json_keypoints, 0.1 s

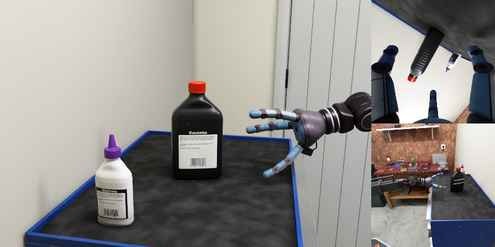R 646 -643 96, 60 -76 -25, 78 62 0, 142, tips 0 -83 146, 71 41 147, -71 41 147. Camera 1448 -254 357, -78 -58 -25, -60 80 0
{"arm": {"points": [573.9, -552.0, 125.9, 583.1, -693.4, 95.9, 709.7, -592.1, 95.4], "thumb": [0.0, -82.7, 146.5], "index": [70.9, 41.4, 146.8], "middle": [-71.2, 41.2, 147.0]}}

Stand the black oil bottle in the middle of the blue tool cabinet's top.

{"arm": {"points": [569.5, -546.2, 126.9, 578.7, -687.6, 97.2, 705.3, -586.4, 96.6], "thumb": [0.0, -81.6, 146.5], "index": [70.7, 41.5, 147.0], "middle": [-71.1, 41.0, 147.1]}}
